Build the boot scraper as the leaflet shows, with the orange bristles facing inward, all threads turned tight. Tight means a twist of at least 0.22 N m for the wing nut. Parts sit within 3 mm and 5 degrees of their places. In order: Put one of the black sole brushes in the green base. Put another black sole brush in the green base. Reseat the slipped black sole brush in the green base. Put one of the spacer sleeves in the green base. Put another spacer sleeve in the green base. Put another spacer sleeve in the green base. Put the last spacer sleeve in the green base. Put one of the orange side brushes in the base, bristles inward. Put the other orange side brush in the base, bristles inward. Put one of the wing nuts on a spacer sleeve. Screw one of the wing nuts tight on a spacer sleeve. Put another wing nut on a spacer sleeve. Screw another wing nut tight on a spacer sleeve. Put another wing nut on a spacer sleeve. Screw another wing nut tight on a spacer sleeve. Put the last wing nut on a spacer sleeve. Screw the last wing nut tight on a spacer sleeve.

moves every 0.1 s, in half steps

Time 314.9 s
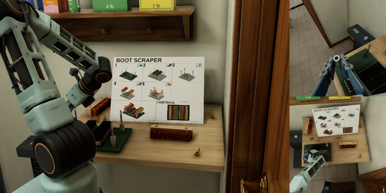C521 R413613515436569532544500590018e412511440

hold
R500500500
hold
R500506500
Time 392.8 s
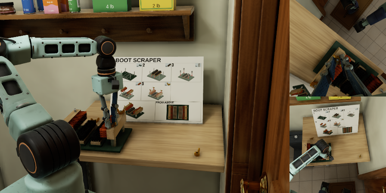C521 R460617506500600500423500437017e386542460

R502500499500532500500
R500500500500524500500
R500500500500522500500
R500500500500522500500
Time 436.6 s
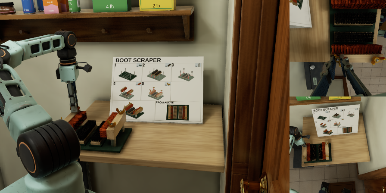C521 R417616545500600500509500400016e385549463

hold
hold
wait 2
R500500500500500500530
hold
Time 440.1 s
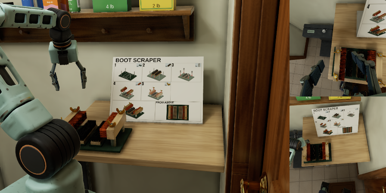C521 R419589535495594534599500515090e388515431

hold
hold
hold
hold
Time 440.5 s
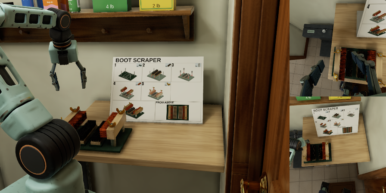C521 R419589535495594534599500515090e388515431

done
